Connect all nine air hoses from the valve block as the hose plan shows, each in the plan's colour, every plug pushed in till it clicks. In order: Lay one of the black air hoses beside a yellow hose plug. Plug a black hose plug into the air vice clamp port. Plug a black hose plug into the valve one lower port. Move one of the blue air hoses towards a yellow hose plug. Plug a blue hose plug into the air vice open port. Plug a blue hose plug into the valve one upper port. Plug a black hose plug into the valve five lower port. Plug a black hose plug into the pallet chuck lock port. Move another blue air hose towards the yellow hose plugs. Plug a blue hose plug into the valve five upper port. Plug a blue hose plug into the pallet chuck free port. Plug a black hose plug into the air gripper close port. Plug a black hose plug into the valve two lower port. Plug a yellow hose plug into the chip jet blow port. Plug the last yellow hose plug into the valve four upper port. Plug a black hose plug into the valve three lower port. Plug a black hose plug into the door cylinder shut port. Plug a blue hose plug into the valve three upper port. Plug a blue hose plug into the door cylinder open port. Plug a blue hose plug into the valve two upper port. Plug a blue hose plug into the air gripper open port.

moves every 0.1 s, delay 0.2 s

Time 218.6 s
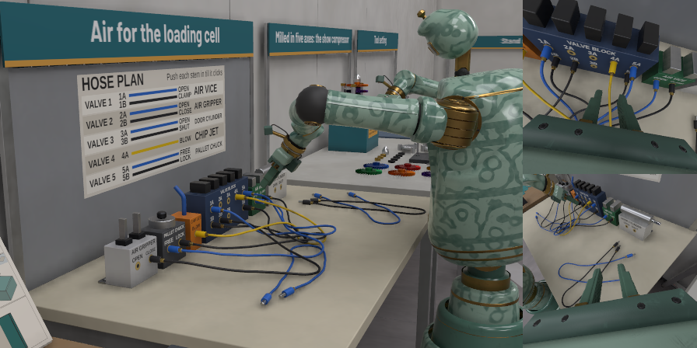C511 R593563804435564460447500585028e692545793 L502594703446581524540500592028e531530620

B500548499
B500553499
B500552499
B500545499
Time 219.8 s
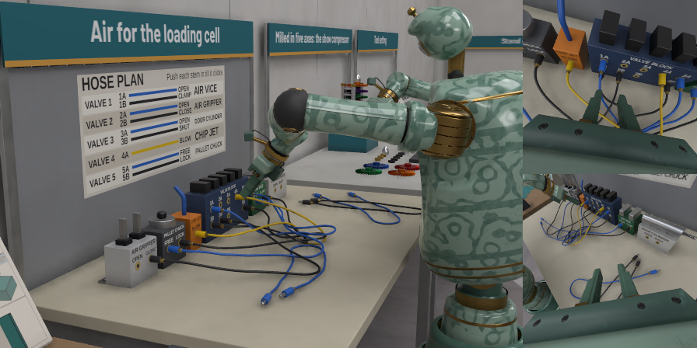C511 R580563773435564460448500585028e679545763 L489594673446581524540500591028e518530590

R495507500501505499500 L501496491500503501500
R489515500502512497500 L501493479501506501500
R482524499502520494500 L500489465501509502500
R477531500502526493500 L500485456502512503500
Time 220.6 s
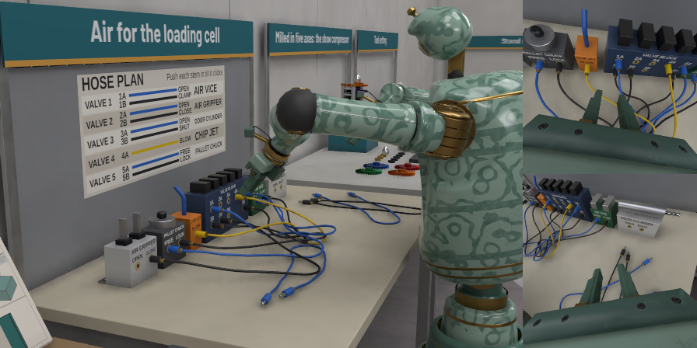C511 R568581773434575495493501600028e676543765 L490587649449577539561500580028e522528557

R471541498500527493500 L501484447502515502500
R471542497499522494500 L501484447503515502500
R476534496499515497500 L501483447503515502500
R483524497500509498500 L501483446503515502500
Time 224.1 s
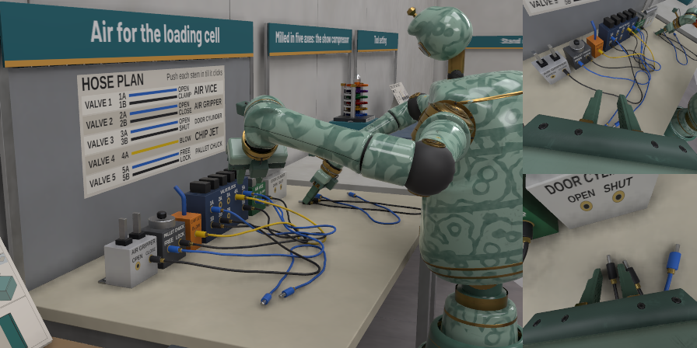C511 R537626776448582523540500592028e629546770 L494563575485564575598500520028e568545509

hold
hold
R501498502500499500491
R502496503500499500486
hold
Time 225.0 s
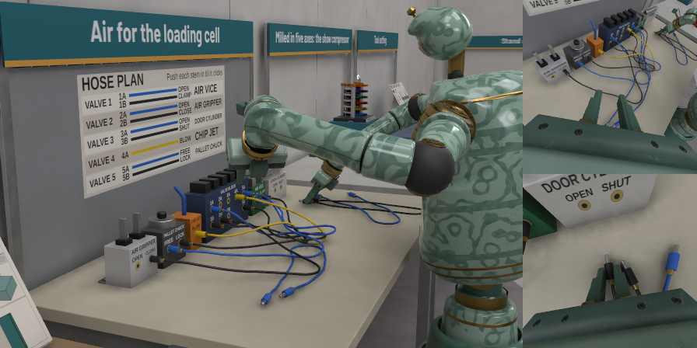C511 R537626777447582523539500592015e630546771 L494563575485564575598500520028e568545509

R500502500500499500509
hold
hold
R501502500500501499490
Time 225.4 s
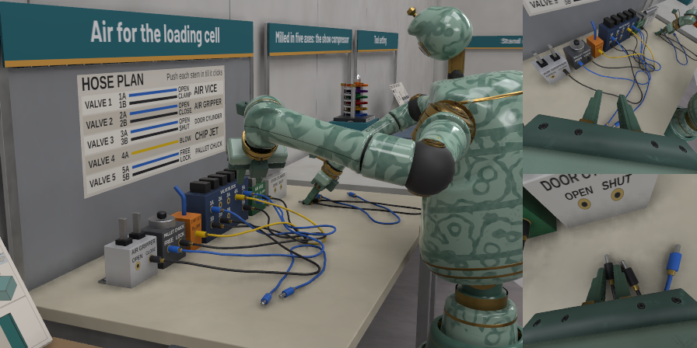C511 R537626777447582522538500592015e630546771 L494563575485564575598500520028e568545509

hold
R501502500500500500500
hold
R500500500e498496500
R499492498
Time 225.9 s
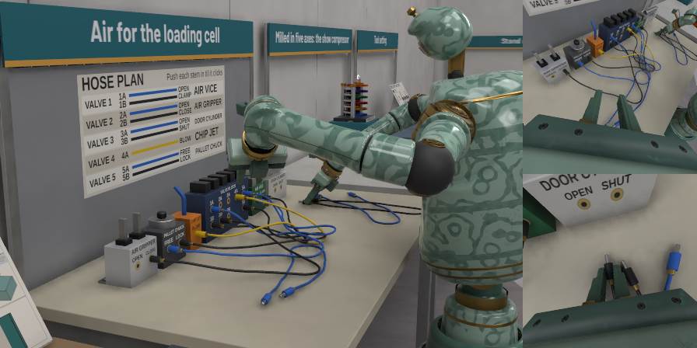C511 R537626777447582522538500592014e630546771 L494563575485564575598500520028e568545509

R498481496
R496466494
R495456492
R494450491
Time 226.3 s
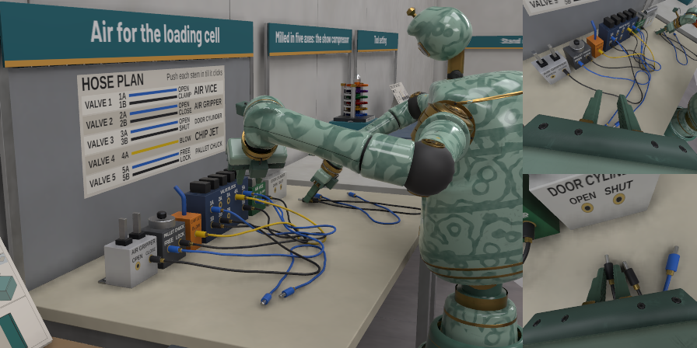C511 R536619775447582522539500592014e631542771 L494563576485564575598500520028e568545509

R493448489e500476499
R490449483
R486454476
R480466467
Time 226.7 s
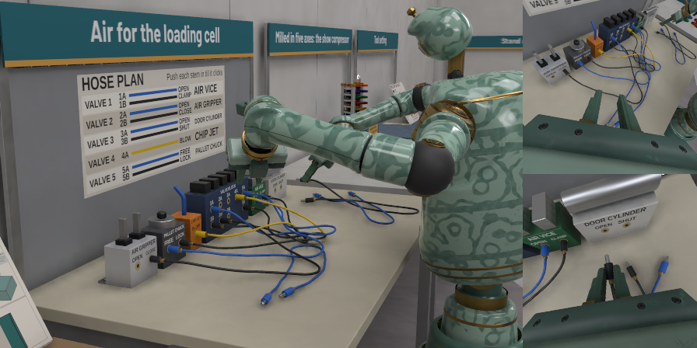C511 R534600771447582522539500592014e631533771 L494563576485564575598500520028e568545509

R475479460 L500500500
R473489455
R473496453e460490486
R473499453
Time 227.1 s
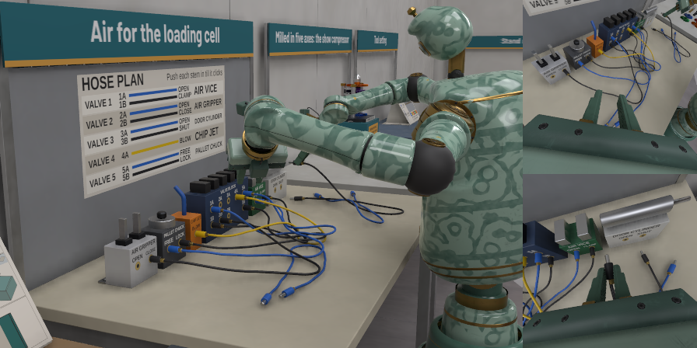C511 R524588754447582523539500592014e620528767 L494563576485564575598500520028e568545509

R473499453
R473499453
R473500453
R473500453500501500500
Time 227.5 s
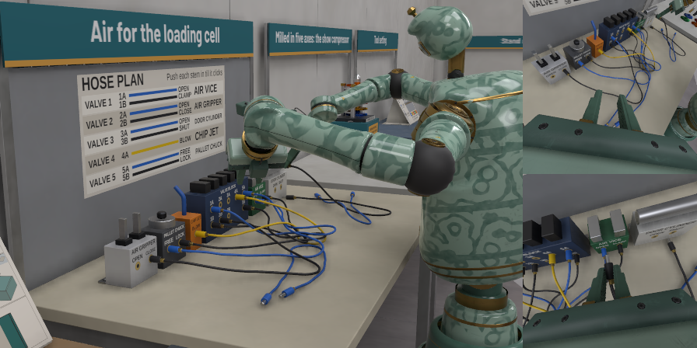C511 R514588736447582523539500592014e602525759 L494563576485564575598500520028e568545509

R473500453e462497468
R473501453
R474506456
R474517460
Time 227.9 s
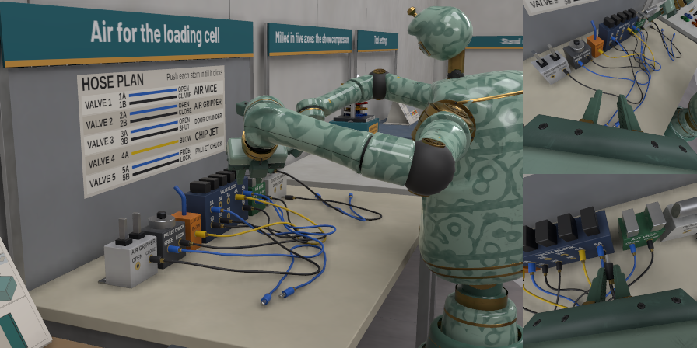C511 R502588714448582523540499592014e586525745 L494563575485564575598500520028e568545509

R476530467
R480541478
R484545487
R489541492
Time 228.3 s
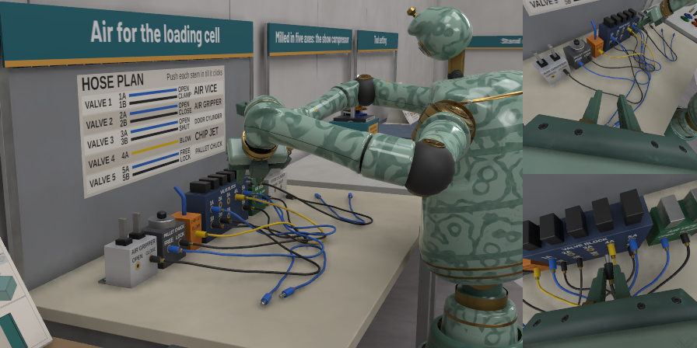C511 R492600699448582523540499592014e575534731 L494563575485564575598500520028e568545509

R492533495
R494525496
R495519497
R498511499
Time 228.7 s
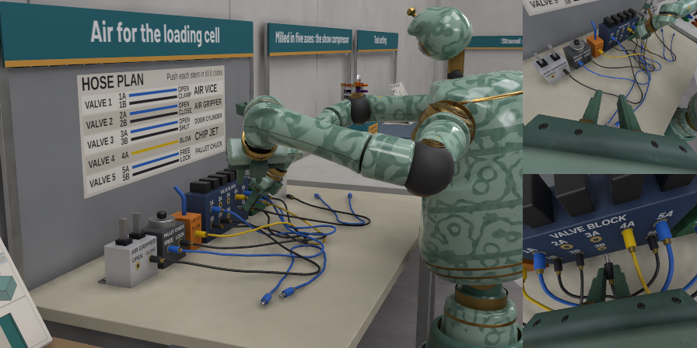C511 R488613697448582523540500592014e571545725 L494563575485564575598500520028e568545509

hold
hold
hold
hold
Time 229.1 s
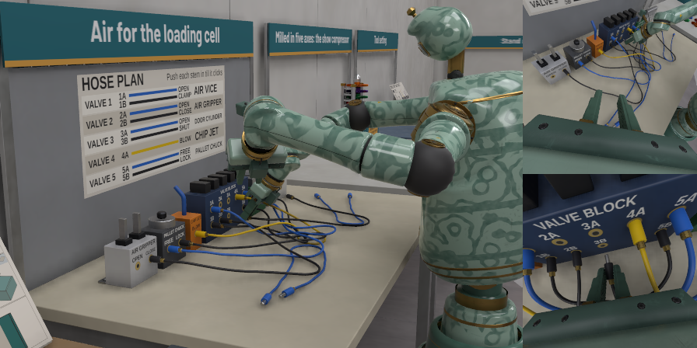C511 R487617696447582523539500592014e571547723 L494563575485564575598500520028e568545509

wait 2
R494499501
R488498502500500501500
R488499502
R492499503
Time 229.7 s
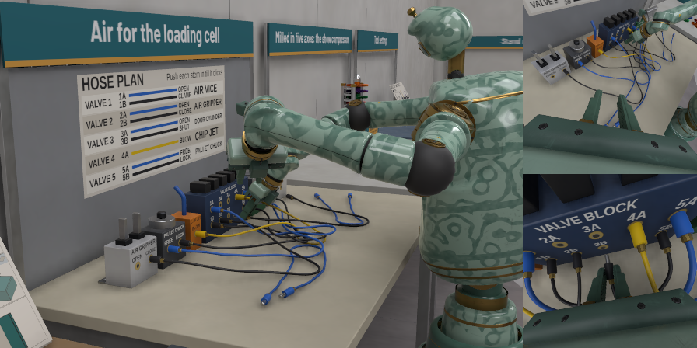C511 R484617696447582523539500592014e570547722 L494563575485564575598500520028e568545509

R494499502
R495499502
R495499502
R495499503
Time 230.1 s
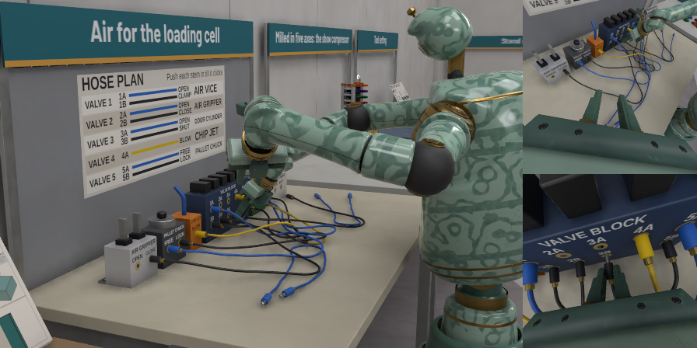C511 R481617697447582523539500592014e570549720 L494563575485564575598500520028e568545509

hold
hold
hold
R495499503
R493499504
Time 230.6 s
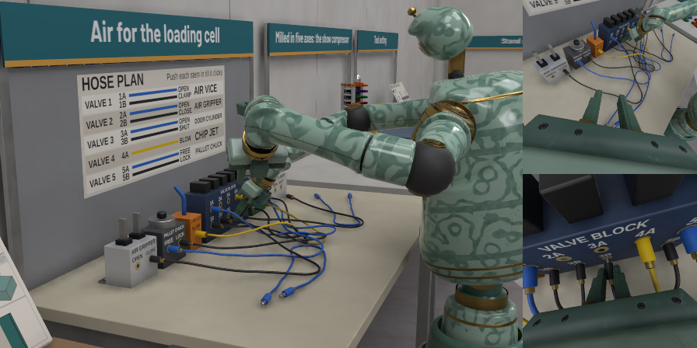C511 R481617697447582523540500592014e570549719 L494563575485564575598501520028e568545509

R492499504
R490499506501500502500
R489499506
R488499507
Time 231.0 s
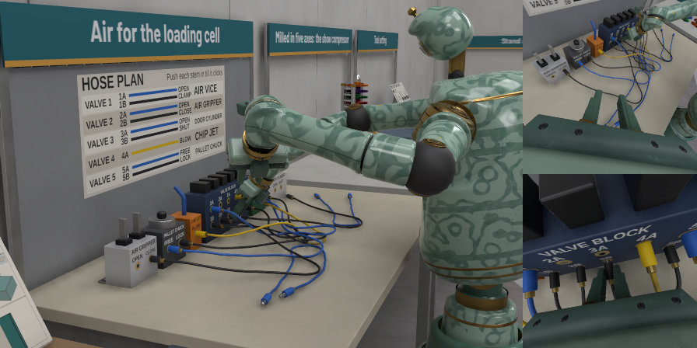C511 R479617698448582523540500592014e569550717 L494563575485564575598501520028e568545509

hold
R491499505501500503500
hold
hold
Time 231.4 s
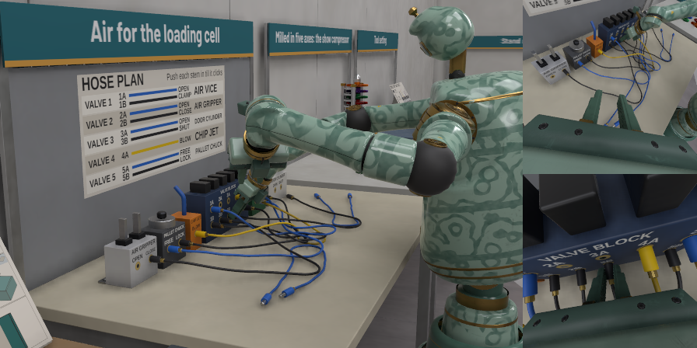C511 R478617698448582523540500592014e569550716 L494563575485564575598501520028e568545509

R495499503
R498499502501500503514
R499499502501500502500
hold
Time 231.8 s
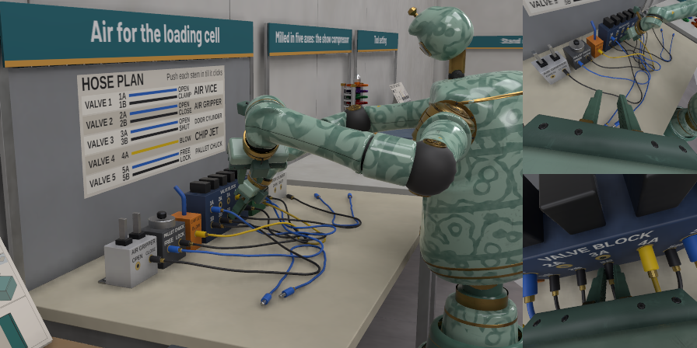C511 R478616699446581523539500592028e569550717 L494563575485564575598500520028e568545509

hold
R501498500
R501494499
R503488499
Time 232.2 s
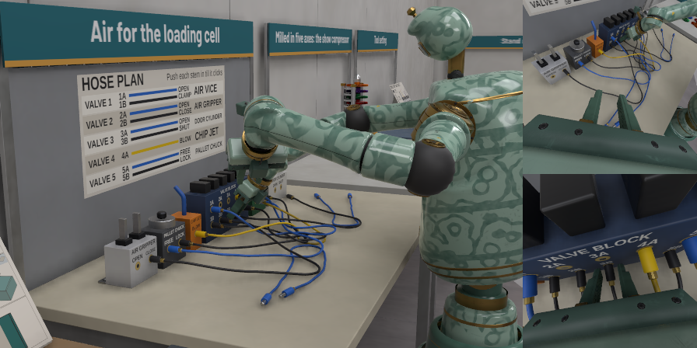C511 R478617699446581523540500592028e569550718 L494563575485564575598500520028e568545509

R508484500500502500500
R515483500500503500500
R523476501500506500500
R531470503500508499500e509467520
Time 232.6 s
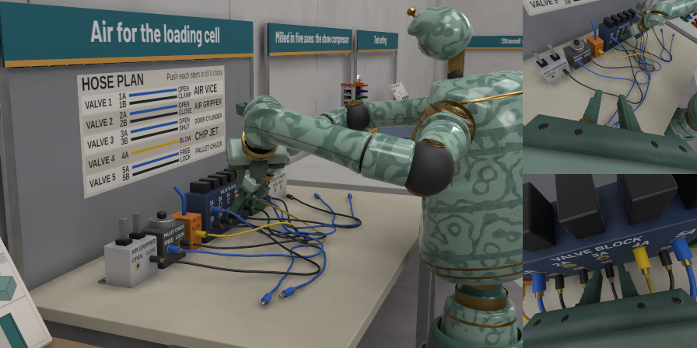C511 R481611699446581525542500591028e570545721 L494563575485564575598500520028e568545509

R536466509500509499500e512464522
R539468516500510499500e516466524
R537476527499511499500
R534485537499511499500
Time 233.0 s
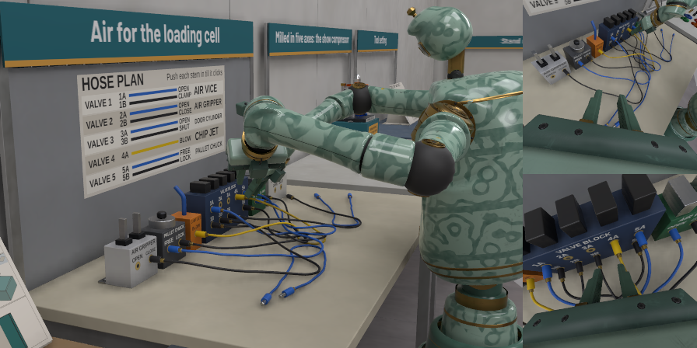C511 R495598702449580531552500585028e575531731 L494563575485564575598500520028e568545509

R529493545500510499500
R526497548500509499500
R525500549500509499500
R524500550500509499500
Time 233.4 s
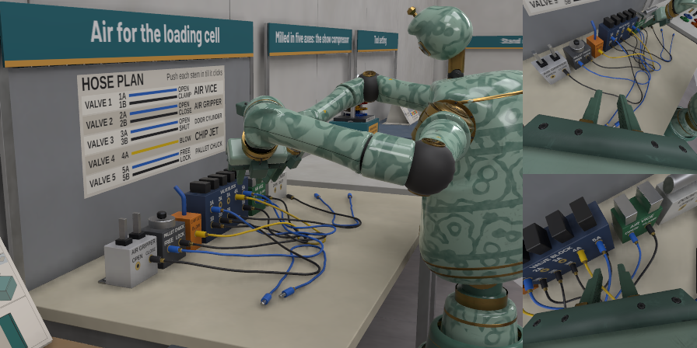C511 R508594723455581538565501576028e585526744 L494563575485564575598500520028e568545509

R524500550500509499500
R524500549500508499500
R524500548500508499500
R524499548500508500500e529497518
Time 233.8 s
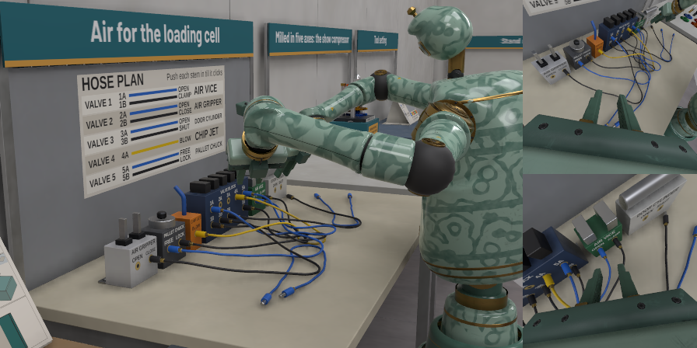C511 R518594744461582543574500568028e597526755 L494563575485564575598500520028e568545509

R523499548500509500500
R523500548500509500500
R523503549500509499500
R521507548500509499500
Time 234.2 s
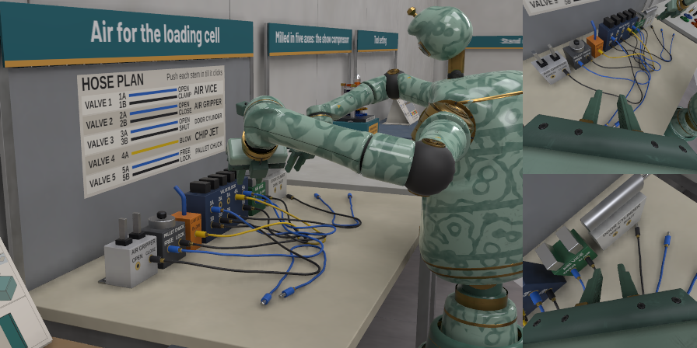C511 R526594762466582546581501559028e609526763 L494563575485564575598500520028e568545509

R514516543500509500500
R507523536500508500500
R503523526501507500500
R501517517501505500500
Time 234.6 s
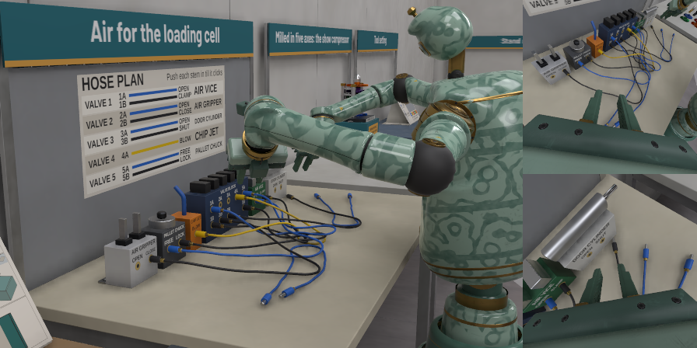C511 R531600780472582550587500548028e614531766 L494563575485564575598500520028e568545509

R500509508
hold
hold
hold
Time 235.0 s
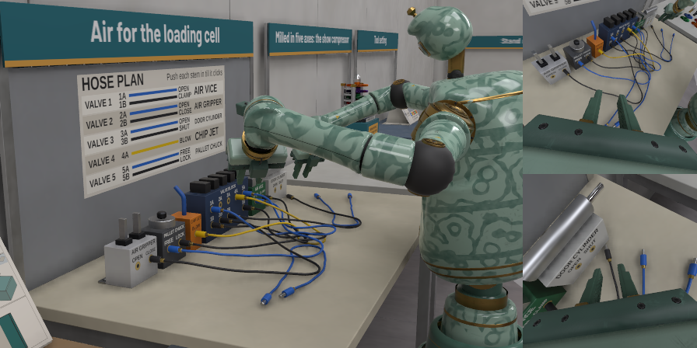C511 R531605785475582551590500545028e613534766 L494563576485564575598500520028e568545509

R497506504500499500500
R494514511500498500496
R490524519500497500500
R487530523500496500500
R488532522500496501500
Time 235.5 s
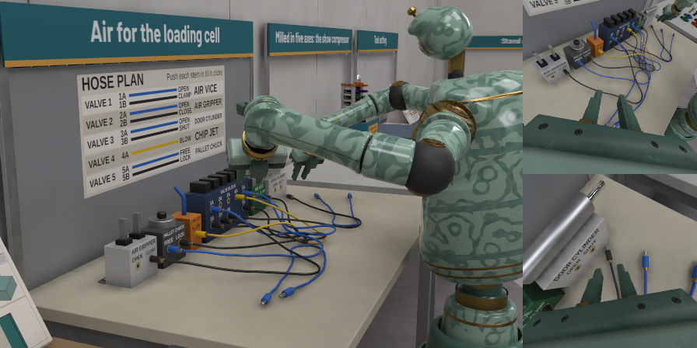C511 R529609788474582551589500546024e611538765 L494563575485564575598500520028e568545509

R490529519500496501500
R494522511
R498516504
R500511500
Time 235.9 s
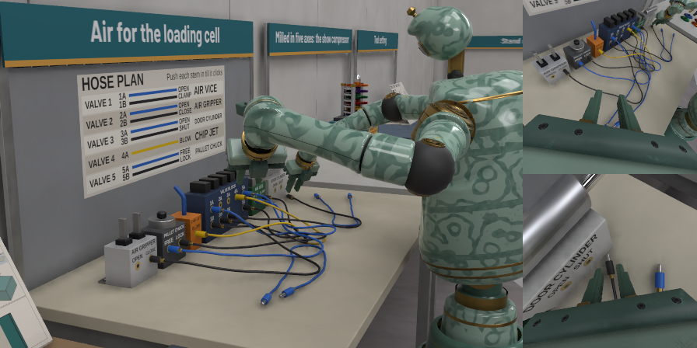C511 R524623797471582549586500551024e606547762 L494563576485564575598500520028e568545509

R501508500e497502498
R500504500
hold
hold
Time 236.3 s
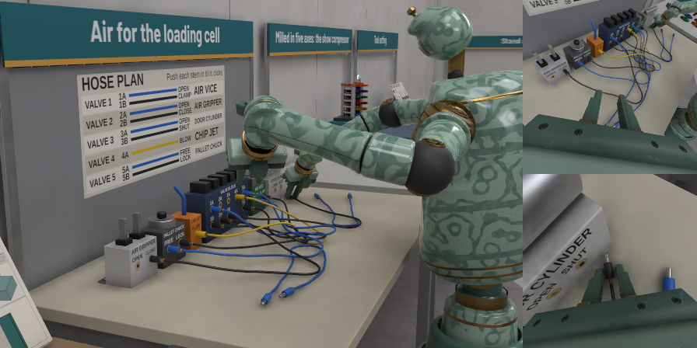C511 R524626797471582549586500551024e605549761 L494563575485564575598501520028e568545509

R500498500500499500495
R499496501500498500500
R499495501500499500494
hold
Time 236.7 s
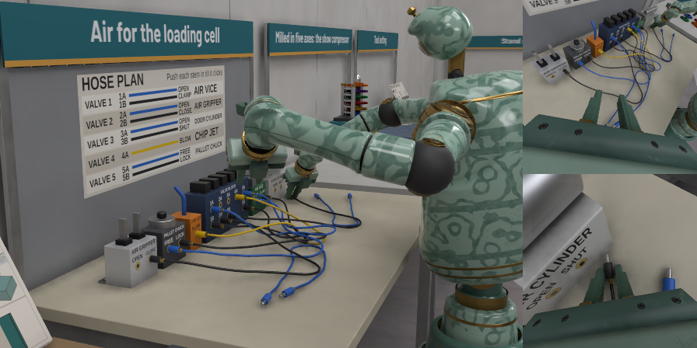C511 R524626797470582549585500552019e605548761 L494563576485564575598500520028e568545509

R501499499
R501502499
R501503500
R500503500
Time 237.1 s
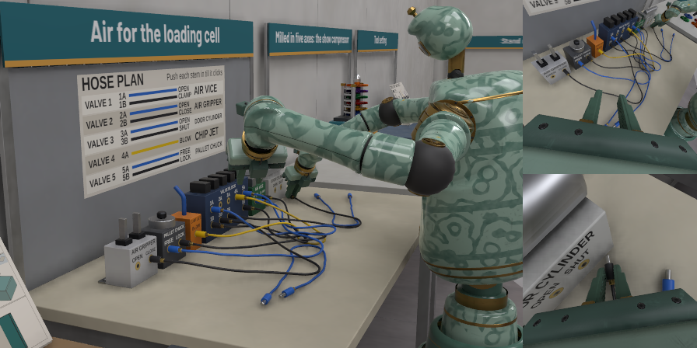C511 R524625797470582549585500552015e605548761 L494563576485564575598500520028e568545509

R500503500
hold
hold
R500502500500499500492
